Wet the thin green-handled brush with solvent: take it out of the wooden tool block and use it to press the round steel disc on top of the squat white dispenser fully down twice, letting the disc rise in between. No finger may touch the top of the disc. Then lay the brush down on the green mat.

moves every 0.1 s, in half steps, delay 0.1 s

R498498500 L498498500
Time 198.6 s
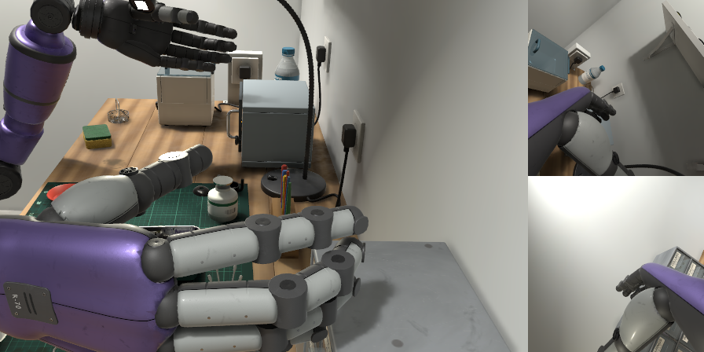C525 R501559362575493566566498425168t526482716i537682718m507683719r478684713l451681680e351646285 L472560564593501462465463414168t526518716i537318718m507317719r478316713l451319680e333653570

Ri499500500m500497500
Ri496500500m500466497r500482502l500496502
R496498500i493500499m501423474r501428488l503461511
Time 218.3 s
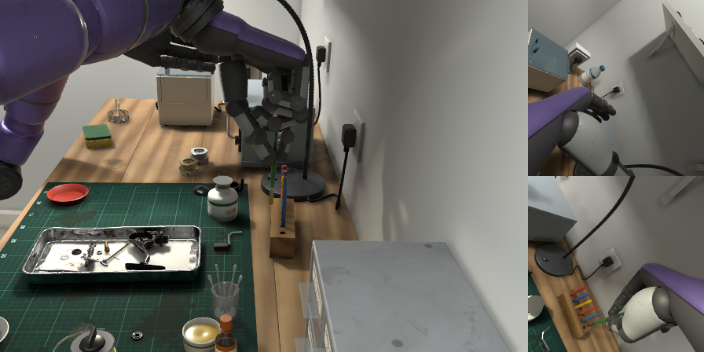C525 R505590472521595478589491544000t526568717i530594719m510557641r482575598l461574589e426531355 L472560564592501462465463414168t526518716i537318718m507317719r478316713l451319680e333653570

R443490559502484498500
R443498565502482498500e497510528
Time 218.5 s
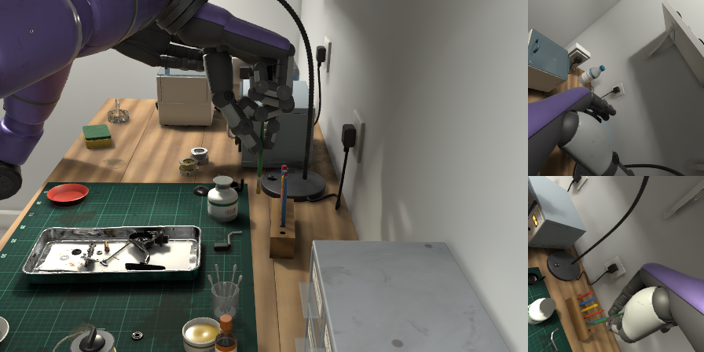C525 R499589479523595480586489549000t526568717i530594719m510557641r482575598l461574589e426531357 L472560564593501462465463414168t526518716i537318718m507317719r478316713l451319680e333653570

R441500567502482500500
R441496567504482500500e495496528
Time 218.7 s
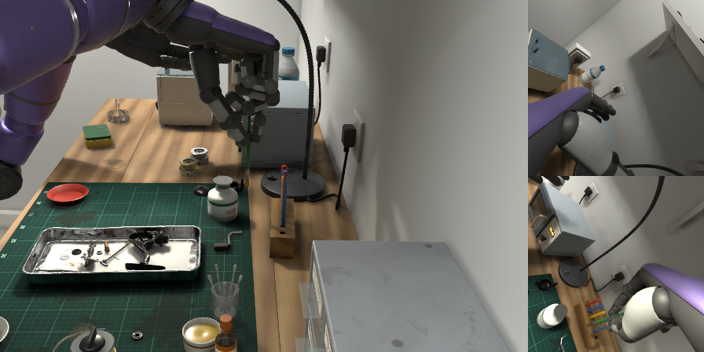C525 R493590487525595482583489555000t526568717i530594719m510557641r482575598l461574589e425530360 L472560564593501462465463414168t526518716i537318718m507317719r478316713l451319680e333653570

R447498562504482498500e493484520
R454502552504484498500e497500520
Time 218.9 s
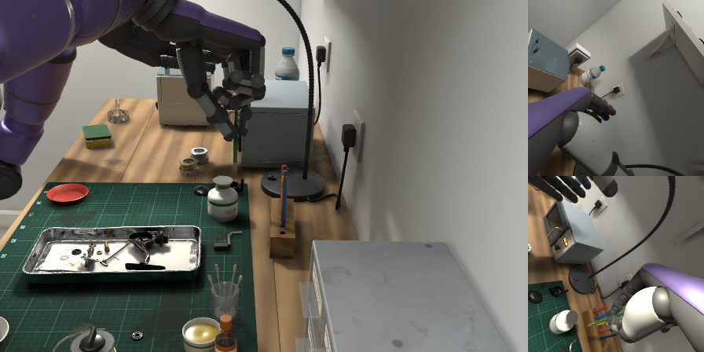C525 R488589494527595485578487561000t526568717i530594719m510557641r482575598l461574589e424526363 L472560564593501462465463414168t526518716i537318718m507317719r478316713l451319680e333653570

R464510538504488500500e499520514
R477510525504492500500
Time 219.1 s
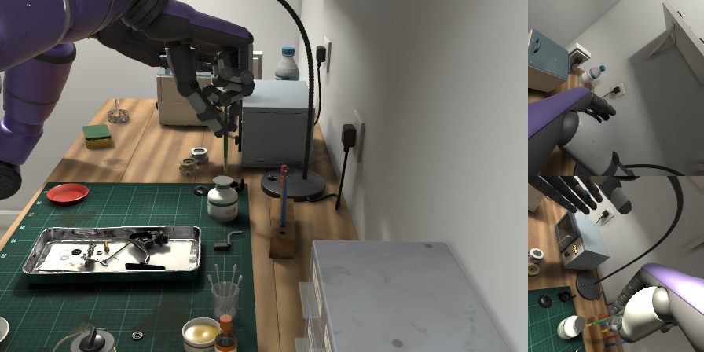C525 R484590499529595487575486564000t526568717i530594719m510557641r482575598l461574589e424526365 L472560564593501462465463414168t526518716i537318718m507317719r478316713l451319680e333652569

R486514509
R496508502
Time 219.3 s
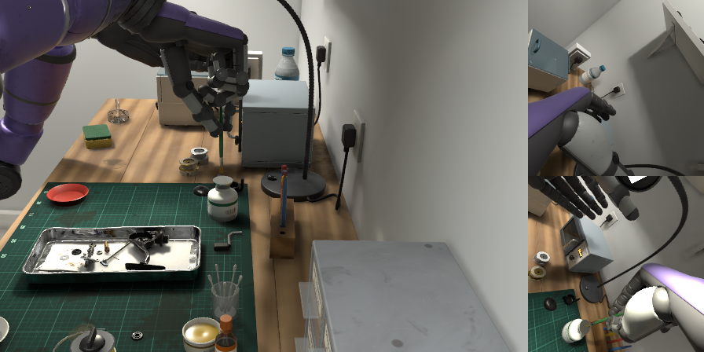C525 R482592501529595487574486565000t526568717i530594719m510557641r482575598l461574589e424528365 L472560564593501462465463414168t526518716i537318718m507317719r478316713l451319680e333653569

hold
hold
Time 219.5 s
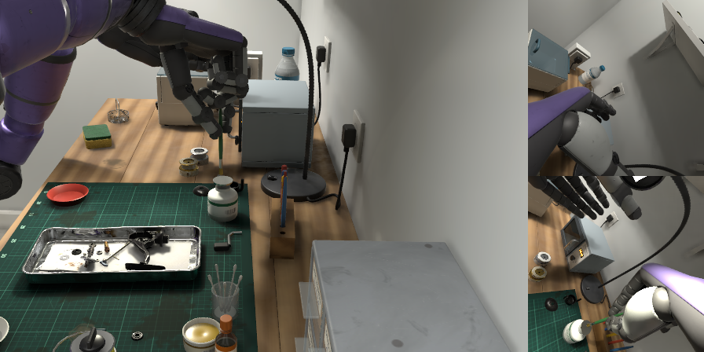C525 R482593501528595488574486565000t526568717i530594719m510557641r482575598l461574589e424528365 L472560564592501462465463414168t526518716i537318718m507317719r478316713l451319680e333653569

hold
hold
